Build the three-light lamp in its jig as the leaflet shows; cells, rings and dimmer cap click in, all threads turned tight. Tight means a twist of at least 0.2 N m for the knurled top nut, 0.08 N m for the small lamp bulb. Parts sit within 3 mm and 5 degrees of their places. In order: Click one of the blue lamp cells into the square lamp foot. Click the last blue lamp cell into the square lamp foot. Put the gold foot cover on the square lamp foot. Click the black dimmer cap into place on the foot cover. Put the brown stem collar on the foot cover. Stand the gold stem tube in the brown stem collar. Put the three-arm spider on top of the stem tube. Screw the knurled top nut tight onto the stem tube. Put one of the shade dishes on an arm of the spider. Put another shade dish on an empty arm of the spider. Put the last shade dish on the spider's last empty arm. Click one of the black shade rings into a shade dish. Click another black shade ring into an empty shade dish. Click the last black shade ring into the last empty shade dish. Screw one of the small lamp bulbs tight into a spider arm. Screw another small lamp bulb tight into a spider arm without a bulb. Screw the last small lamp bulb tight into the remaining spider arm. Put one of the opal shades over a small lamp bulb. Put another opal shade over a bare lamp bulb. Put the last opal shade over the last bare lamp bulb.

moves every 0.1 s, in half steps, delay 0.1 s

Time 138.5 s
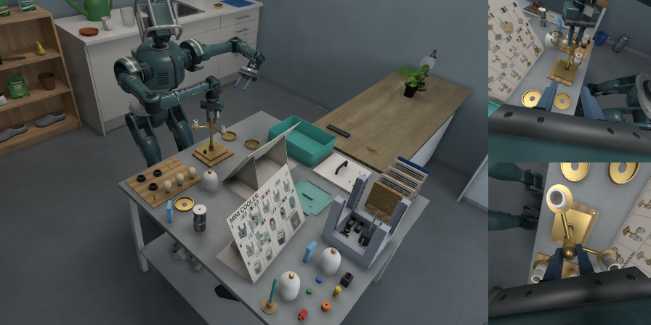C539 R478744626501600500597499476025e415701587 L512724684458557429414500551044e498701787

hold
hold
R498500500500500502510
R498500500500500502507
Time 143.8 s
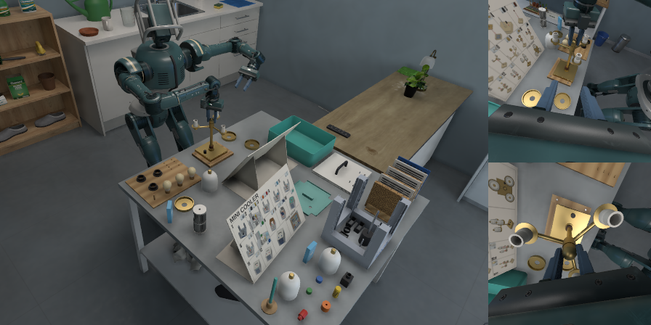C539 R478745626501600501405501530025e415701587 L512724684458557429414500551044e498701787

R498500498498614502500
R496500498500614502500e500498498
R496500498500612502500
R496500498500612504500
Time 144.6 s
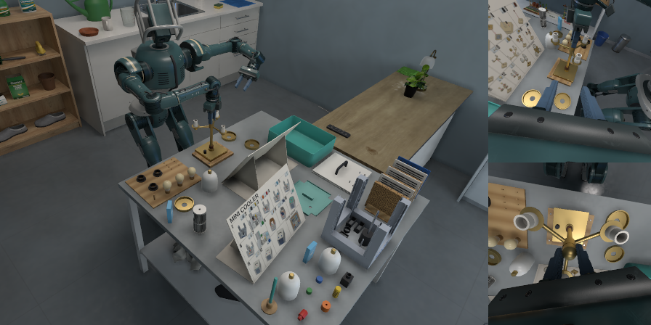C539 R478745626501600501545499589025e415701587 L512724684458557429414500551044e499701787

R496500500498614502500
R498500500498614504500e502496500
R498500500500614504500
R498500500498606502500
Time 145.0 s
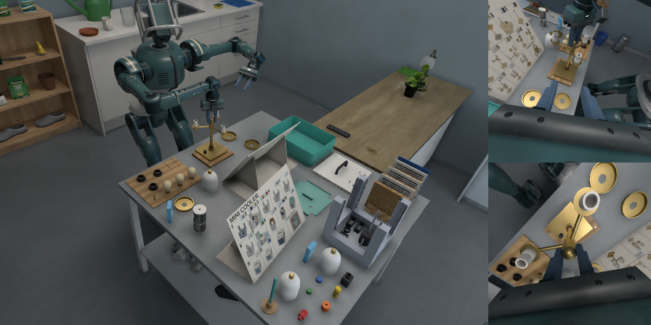C539 R478745626501600500597499523025e415701587 L512724684458557429414500551044e498701787

R498500500498564502500
R498500500500522502500
hold
hold
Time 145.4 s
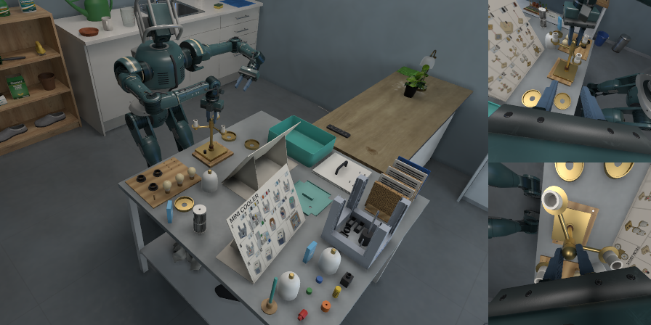C539 R478745626501600500596499473025e415701587 L512724684458557429414500551044e498701787

R498500500500500502510
R498500500500500502508
hold
hold
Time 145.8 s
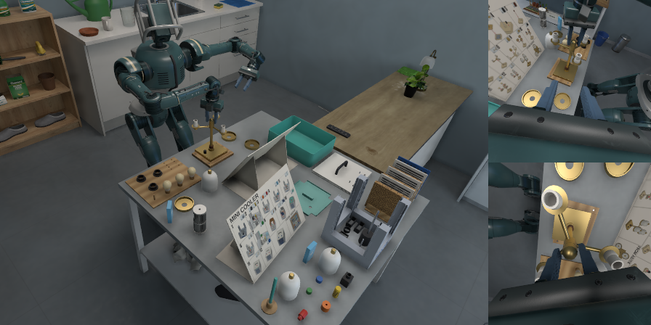C539 R478745626500600500596500472035e415701587 L512724684458557429414500551044e498701787

R502500500500492500500
R502500500502452498500e498494500 Le500502500
R500500500502408498500
R498500500502390500500
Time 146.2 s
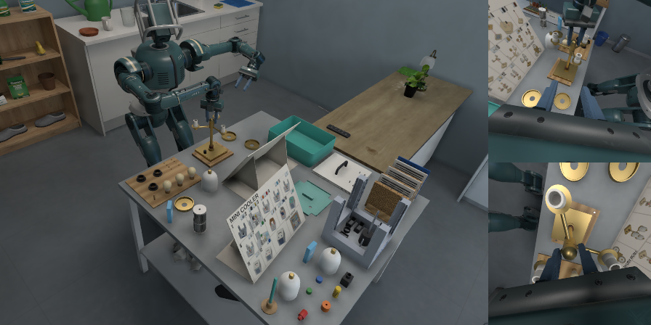C539 R478745626500600500599500488033e415700587 L512724684458557429414500551044e498701787

R500500500502388500500
R502500500502386500500e502500500
R500500500500386498500
R500500500500386498500
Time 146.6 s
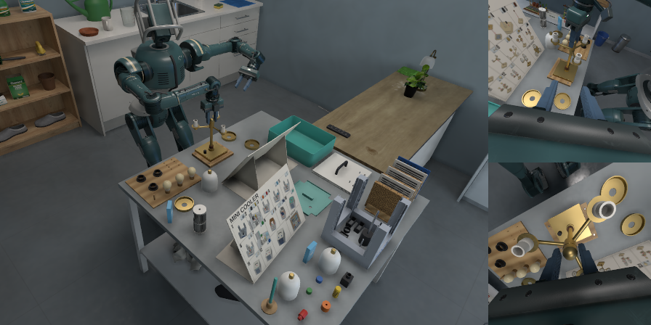C539 R478745626500600501574500567033e415701587 L512724684458557429414500551044e498701787

R500500500502386500500e502498500
R500500500502386500500
R500500500502388500500
R500500500500388500500
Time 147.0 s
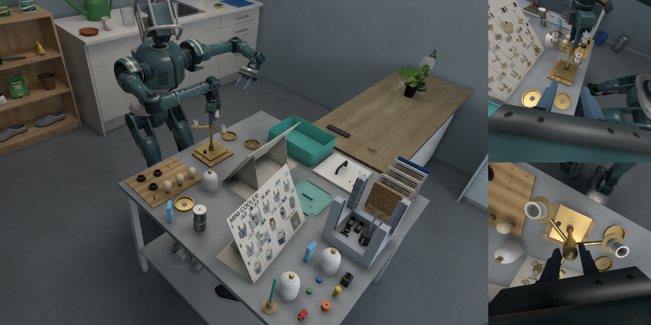C539 R478745626500600500497500600033e415701587 L512724684458557429414500551044e498701787

R500500500500386498500e500498498
R500500502502386498500
R500500500502386500500
R500500500502386500500e502498500
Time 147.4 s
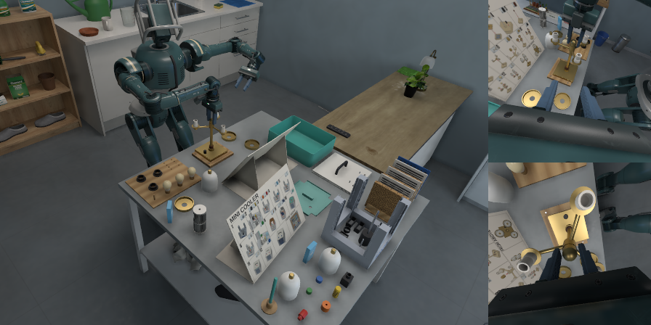C539 R478745626501600500422500563033e415701587 L512724684458557429414500551044e498701787

R500500500502386500500
R500500500500388498500
R500500500500386498500e500500498
R500500500502386500500
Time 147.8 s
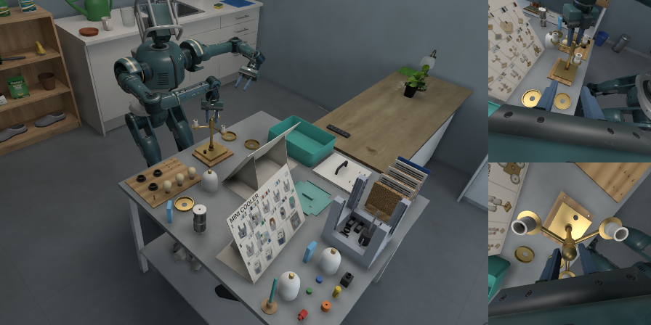C539 R478745626500600500402500481033e415701587 L512724684458557429414500551044e499701787

R500500500502386500500
R500500500502388498500e498498498
R500500500502386498500
R500500500500386500500
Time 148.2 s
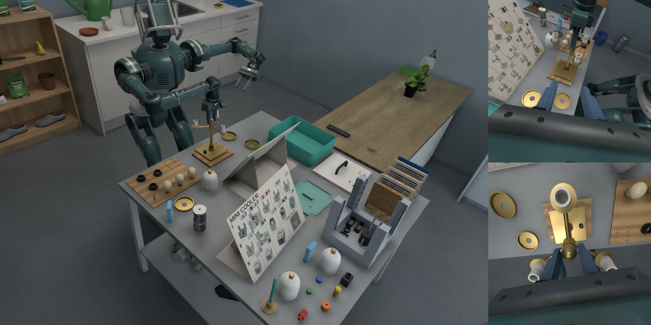C539 R478745626500600501451501413033e415701587 L512724684458557429414500551044e499701787

R500500500500396500500
R500500500502436500500e498496498
R500500500502478500500
hold
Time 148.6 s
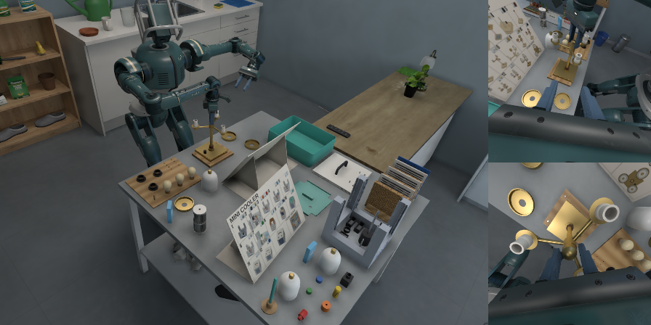C539 R478745626500600500520500402033e415701587 L512724684458557429414500551044e499701787

R500500500
R500500500500500500467
hold
hold
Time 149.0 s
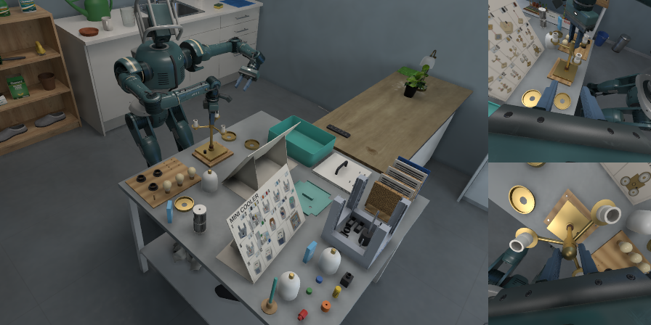C539 R478745626500600501522501402028e415701587 L512724684458557429414500551044e499701787

hold
R500500500498510500500
R500500500498550500500
R500500500498590500500
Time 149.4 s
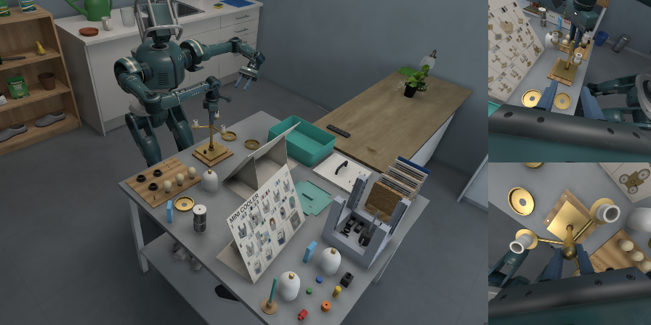C539 R478745626500600500519500402026e415701587 L512724684458557429414500551044e498701787

R500500498498610500500
R500500498498612500500e498498498
R500500498498612502500
R500500498498614502500
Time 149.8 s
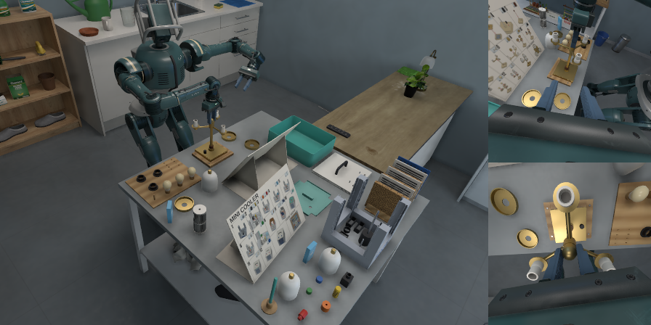C539 R478745626501600501437501422026e415701587 L512724684458557429414500551044e498701787

R500500498496614502500e502496500
R498500498496614502500
R498500498498614502500
R498500498498614504500e502496500
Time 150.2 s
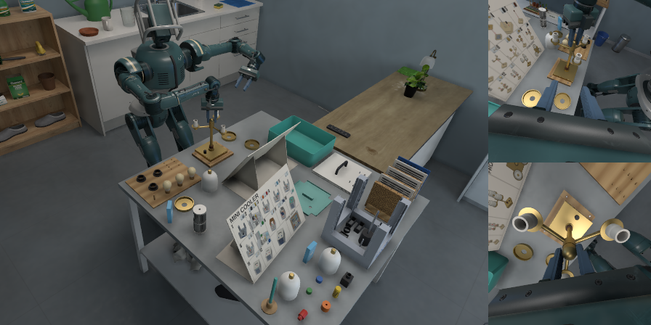C539 R478745626501600501401501487026e415701587 L512724684458557429414500551044e499701787

R498500498498614504500
R498500498498614504500
R498500498500614502500e502498500
R498500498500614502500
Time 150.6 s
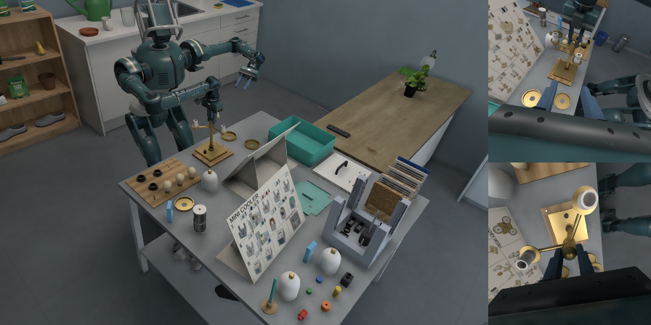C539 R478745626501600500434500575026e415701587 L512724684458557429414500551044e499701787

R496500498500614502500
R496500498500614502500e500498498
R496500500498612502500
R496500500498614502500
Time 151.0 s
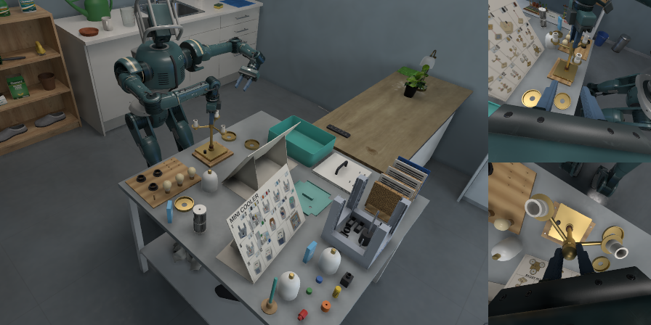C539 R478745626501600500515499599026e415701587 L512724684458557429414500551044e499701787

R496500500500612502500e502498500
R496500500500614502500
R498500500500614504500
R498500500500612504500e502496500
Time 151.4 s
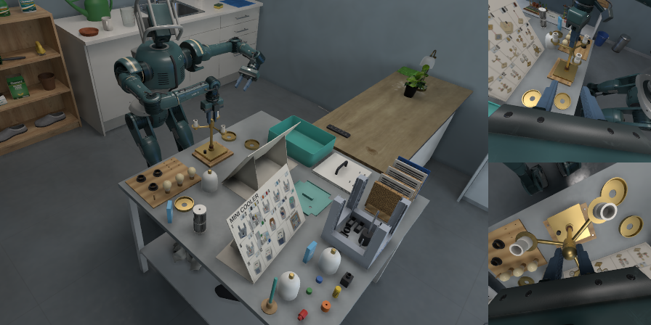C539 R478745626501600500585499553026e415701587 L512724684458557429414500551044e499701787

R498500500498614502500
R498500500498608502500
R498500500500568502500
hold
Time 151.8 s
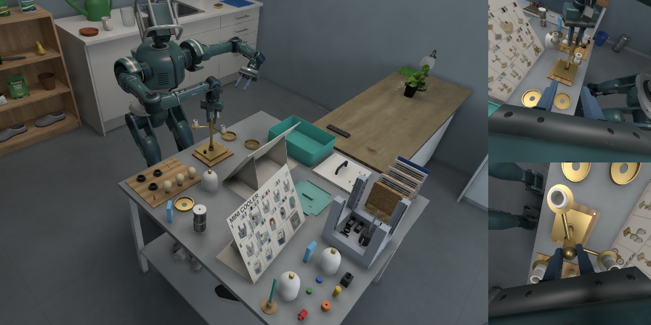C539 R478745626501600501597500478026e415701587 L512724684458557429414500551044e498701787

hold
hold
R500500500500502500519 L495522493504500497540
R500498500500500500500 L491546489513500491540
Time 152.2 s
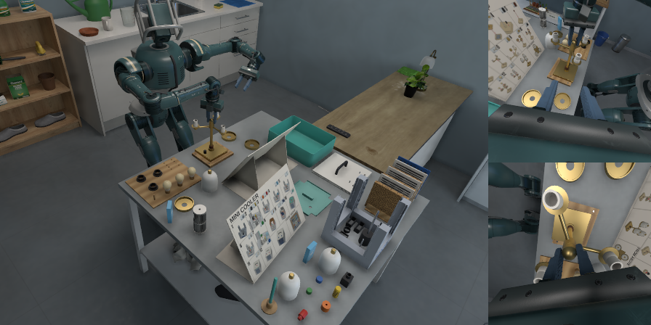C539 R478745626500600501596500473027e415701587 L512724684459558430414500550045e498701787

R500494500 L488570484522500486540
R500488500 L486586480528500483540
R498474498502500500500 L482592480535500480540
R491462491504502498500 L484592482539500476533
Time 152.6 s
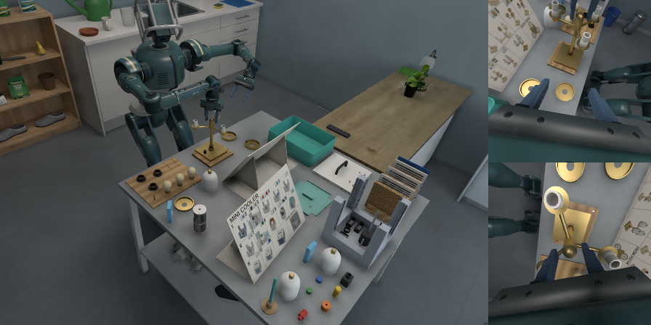C539 R478743626500600501596500474045e415700587 L509741680465574442414500551080e502703783

R465464474513510495500e452490466 L486592482541500475500e539510440
R441474455523516493500e414506443 L486590482541500475500e541510426
R432480446531520490500e392520441 L486586482539500474500
R430484447534524488500 L486588484539500476500
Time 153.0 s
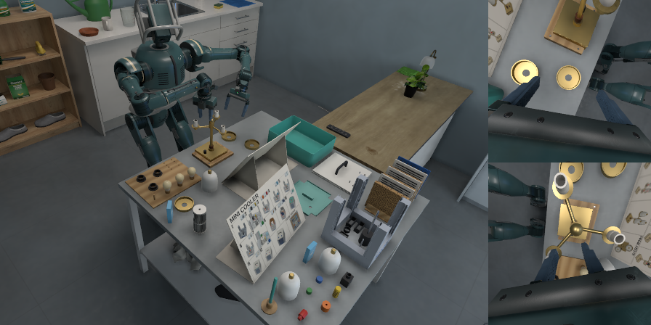C539 R469736619506599513594499465045e404699580 L505761676481593468414500551109e510706770

R430484447536526484500 L488588484537500476500
R432482448538526482500 L488582482533500480500
R432480446539528480500 L488568484524500485500
R436480448537528478500 L491546489515500490500
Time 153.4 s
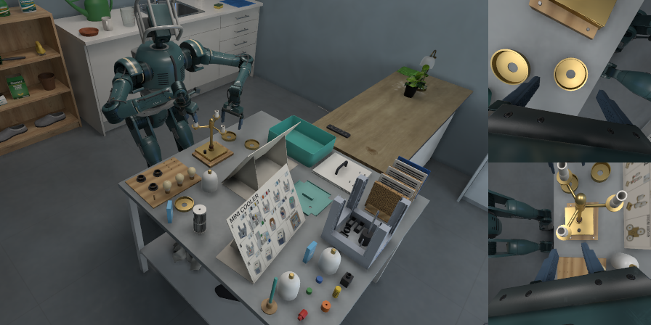C539 R453732607524590537585499447045e375706571 L502780672496600494414500551109e516712750

R436480446535526476500 L495530495509500493500
R434480444531526476500 L496516498504502497500
R434478442529524475500
R438478444525522477500 L500502500500500500500
